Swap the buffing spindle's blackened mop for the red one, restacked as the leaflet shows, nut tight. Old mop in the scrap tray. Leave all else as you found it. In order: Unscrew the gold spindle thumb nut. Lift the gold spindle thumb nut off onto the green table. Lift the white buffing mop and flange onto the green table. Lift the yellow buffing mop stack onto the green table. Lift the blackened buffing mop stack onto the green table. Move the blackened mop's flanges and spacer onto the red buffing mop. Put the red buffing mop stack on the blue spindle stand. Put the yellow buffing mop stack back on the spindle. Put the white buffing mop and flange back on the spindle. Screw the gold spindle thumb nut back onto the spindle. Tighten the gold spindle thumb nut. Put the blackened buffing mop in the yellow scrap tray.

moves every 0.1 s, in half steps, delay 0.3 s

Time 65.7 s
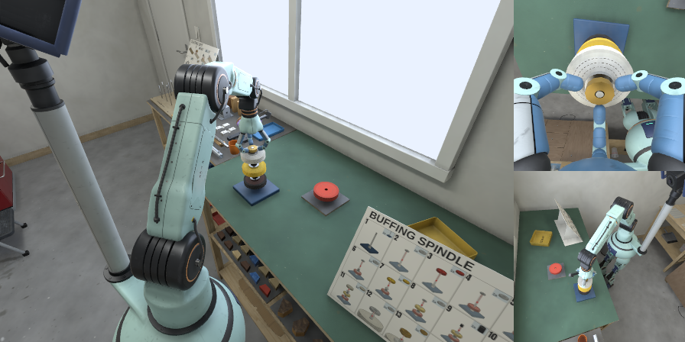C538 R486651483500600500520500402044t500469633i526515633m474515633e466557405

hold
R500500500500498500500t500504500i496497500m504497500
R500500500500496500500t500510500
R500500500500496500500t500506500i496497500m504497500
R500500500500496500500t500504500i495498500m505498500
R500500500500496500500t500500499i497498498m504498498
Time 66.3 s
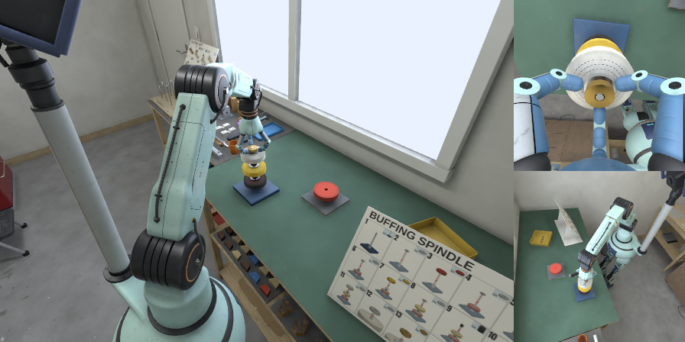C538 R486652483500600500521500402043t500470632i525515633m475515633e466558405

R500500500500488500500t500505496i490494494m510494494
R500500500500452500500t500510493i484491489m516491489
R499498502502412501500t500510494i485491490
R499496502502394501500t500508496i489492492m513494492
R499496502500392500500i490491493
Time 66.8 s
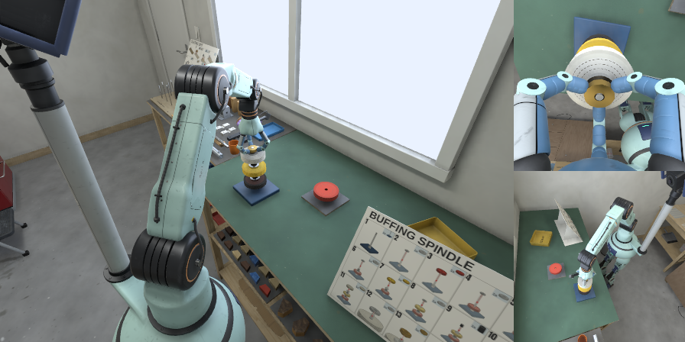C538 R486652483500600500526500404032t500476632i521512632m478512633e466558405

R499496502500392500500t500509495i488490491m514493491
R499496502500390500500t500510494i487490490m516493490
R500496500500390500500i486490490
R500496500500392500500m516492490
R500496500500390500500i487490491m515492490
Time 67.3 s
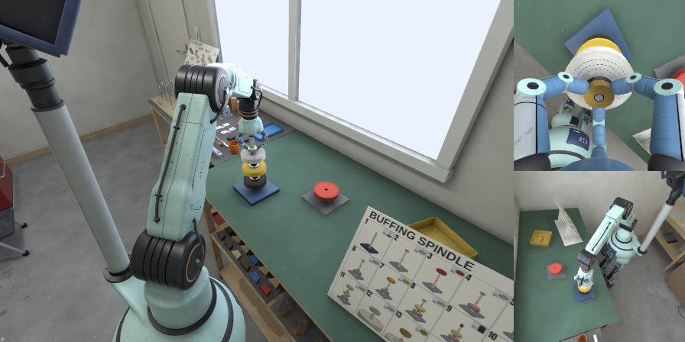C538 R486652483500600500593500463031t500477631i520512632m479511632e466558405

R500496500500390500500
R499496502500392500500
R500496500500392500500
R500496500500392500500
R500496500500390500500
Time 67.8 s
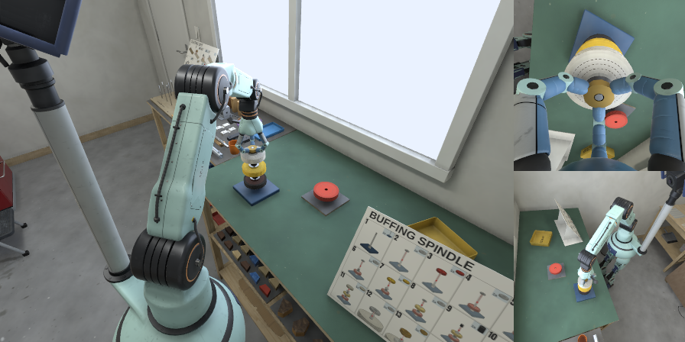C538 R486652483500600500579500561030t500477631i520512632m479511632e466558405

R500496500500392500500
R500496500500392500500
R500496500500392500500t500509495i487490491m514493491
R500496500500390500500
R500496500500392500500
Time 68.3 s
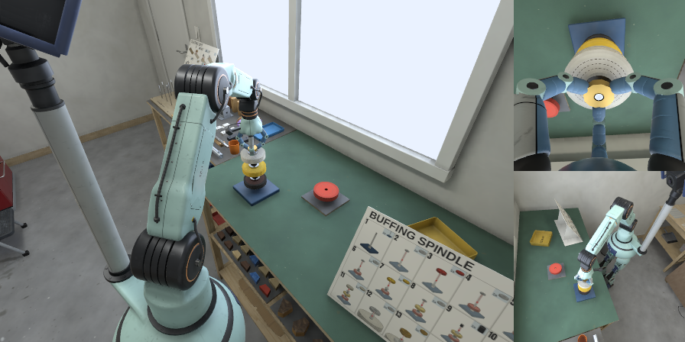C538 R486652483500600500489500599030t500477631i520511632m480511632e466557405

R500496500500392500500
R500496500500390500500i487491491m513492491
R500496500500390500500
R502496501500390500500
R502496501500392500500m512492492
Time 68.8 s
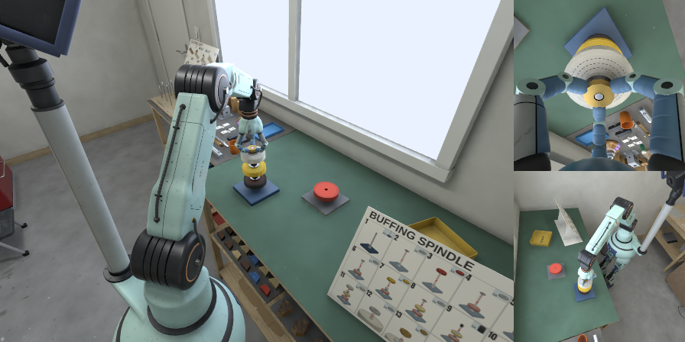C538 R485652483500600500410500543030t500477632i521511632m480511632e466558405

R502496501500392500500
R502496501500400500500
R502496501500436500500
R501496503500478500500
hold
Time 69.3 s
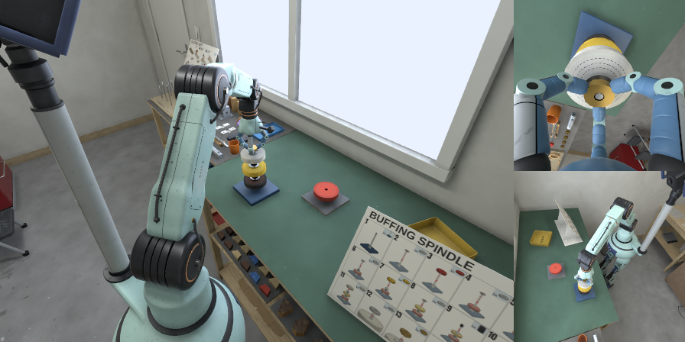C538 R485652483500600500416500446030t500477632i521511632m480511632e466558405

hold
R500500500500500500500
hold
hold
hold
R500500500500500500500
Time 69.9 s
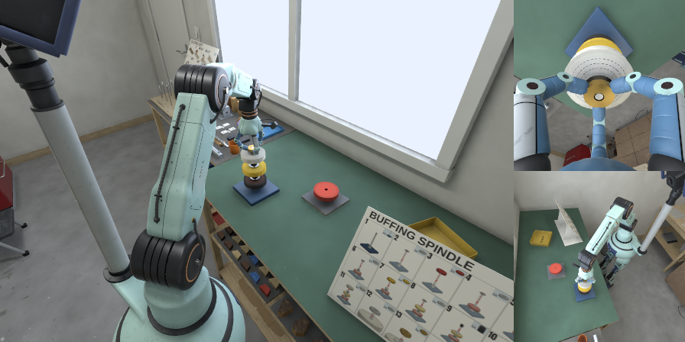C538 R485652483500600500435500424030t500477631i521511632m480511632e466558405

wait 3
R499498502500502500500t500506497i491493494m509494494
R501496503500504500500t500502499i497498499m503498499
R501496503500506500500t500499500i501501500m499501500
R501496503500512500500t500497500i502502500m497501500
R500498500500548500500t500496500i503502499m496501499
R500500500500588500500
R500502500500606500500m498501500
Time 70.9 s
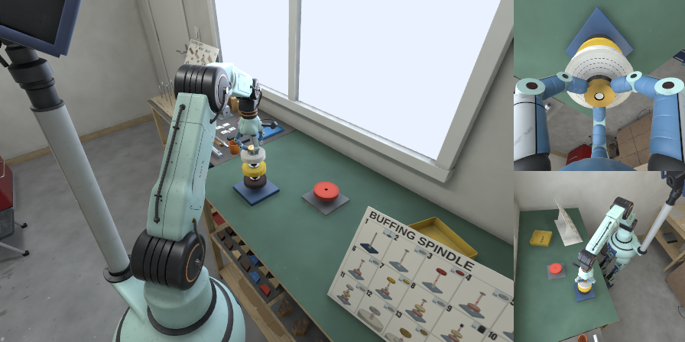C538 R485652483500600500433500425033t500476632i522512633m479512633e466558405

R500502500500608500500
R500502500500608500500i500501501
R500500500500610500500t500499501m500501501
R500500500500610500500
R500500500500608500500
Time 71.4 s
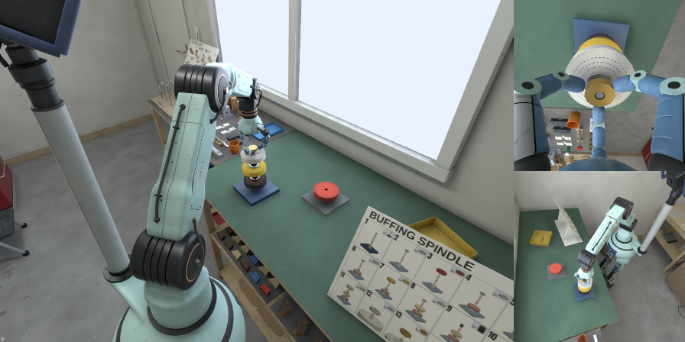C538 R485651483500600500400500491040t500472632i525514632m475513632e466557405

R500500500500608500500
R500500500500608500500
R500500500500608500500
R500500500500610500500
R500500500500610500500
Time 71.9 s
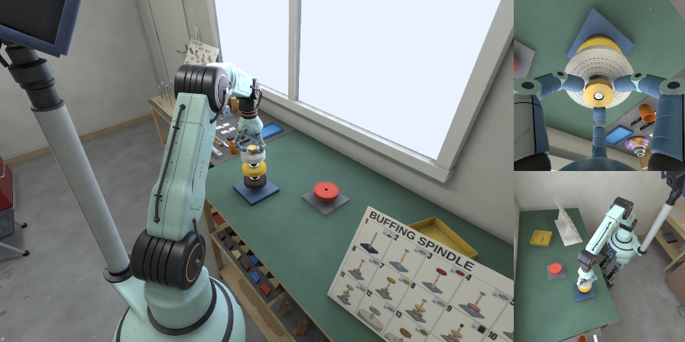C538 R485652483500600500441500581042t500471633i525515633m475514633e466558405

R500500500500608500500
R500500500500608500500
R500500500500608500500
R501500498500608500500
R501500498500608500500
